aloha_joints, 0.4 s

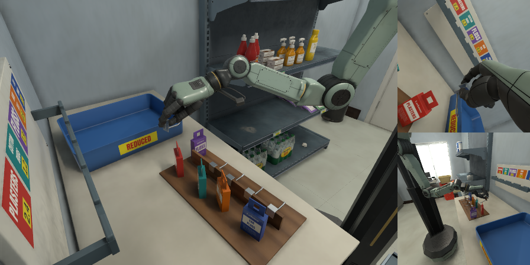R joints -34 11 100 24 -49 -48, 580 422 196, 49 26 -83, 25 87 42, 0, tips 25 66 141, 28 98 150, 7 42 92, -13 40 81. Torso joints 784. Camera 178 892 552, 45 -70 -54, -84 -54 -1
[-0.587, 0.191, 1.742, 0.419, -0.850, -0.839, 0.00, 0.025, 0.066, 0.141, 0.028, 0.098, 0.150, 0.007, 0.042, 0.092, -0.013, 0.040, 0.081, 0.784]

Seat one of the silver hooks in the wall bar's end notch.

[-0.625, 0.410, 1.589, 0.324, -0.894, -0.739, 0.00, 0.023, 0.071, 0.139, 0.028, 0.095, 0.150, 0.007, 0.042, 0.092, -0.013, 0.040, 0.081, 0.784]
